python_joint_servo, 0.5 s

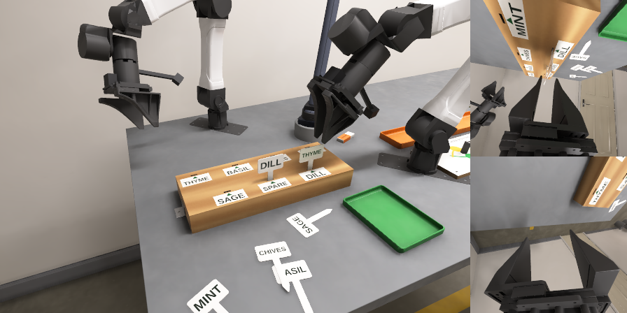R joints -19 -7 113 55 68 2, 338 -327 975, 40 25 -88, 22 91 36, 75. L joints 55 -28 132 33 99 10, 237 79 978, 51 -45 -73, 66 75 0, 24. Camera 801 178 1273, -74 -42 -53, -47 88 -4
right.servo_j([-0.329, -0.126, 1.971, 0.967, 1.192, 0.037])
right.gripper.move(0.075)
left.servo_j([0.966, -0.483, 2.301, 0.581, 1.736, 0.175])
left.gripper.move(0.024)

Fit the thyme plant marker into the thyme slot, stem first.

left.servo_j([0.948, -0.392, 2.364, 0.440, 1.735, 0.171])
